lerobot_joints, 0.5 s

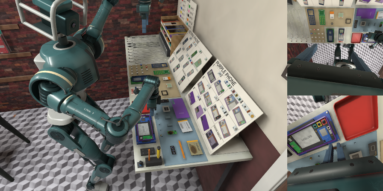R joints 72 23 -78 97 -106 97 69, 444 -54 45, 0 0 -100, -4 100 0, 12. L joints 155 45 -123 93 -47 106 -139, 381 263 401, 0 0 -100, 0 -100 0, 110. Torso joints 385. Base. Camera 488 -760 776, -9 75 -65, 99 11 -2
{"right_j1.pos": 72.5, "right_j2.pos": 22.8, "right_j3.pos": -78.1, "right_j4.pos": 97.0, "right_j5.pos": -105.6, "right_j6.pos": 96.6, "right_j7.pos": 69.2, "right_grip.pos": 11, "left_j1.pos": 154.9, "left_j2.pos": 45.4, "left_j3.pos": -122.6, "left_j4.pos": 92.9, "left_j5.pos": -47.2, "left_j6.pos": 106.4, "left_j7.pos": -139.1, "left_grip.pos": 100, "t1.pos": 385.4, "forward.pos": 0.0, "left.pos": 0.0, "turn_left.pos": 0.0}

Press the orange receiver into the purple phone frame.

{"right_j1.pos": 74.5, "right_j2.pos": 27.1, "right_j3.pos": -82.4, "right_j4.pos": 105.7, "right_j5.pos": -102.9, "right_j6.pos": 94.0, "right_j7.pos": 15.4, "right_grip.pos": 9, "left_j1.pos": 154.9, "left_j2.pos": 45.4, "left_j3.pos": -122.6, "left_j4.pos": 92.9, "left_j5.pos": -47.2, "left_j6.pos": 106.4, "left_j7.pos": -139.1, "left_grip.pos": 100, "t1.pos": 385.5, "forward.pos": 0.1, "left.pos": 0.1, "turn_left.pos": 0.0}
